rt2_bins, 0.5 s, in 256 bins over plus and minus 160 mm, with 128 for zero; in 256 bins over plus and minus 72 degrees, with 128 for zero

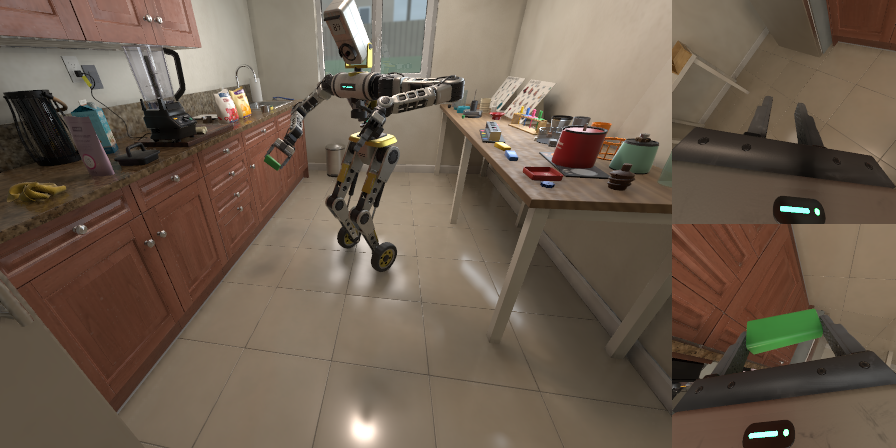R 467 -235 778, 75 -5 -66, -44 71 -55, 94. L 429 444 980, 82 21 -53, -21 -75 -63, 32. Base. Camera 1116 1220 1247, -51 -70 -50, -79 61 -4

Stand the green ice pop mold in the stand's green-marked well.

0 164 186 214 97 125 165 50 128 128 128 128 128 128 180 128 128 128
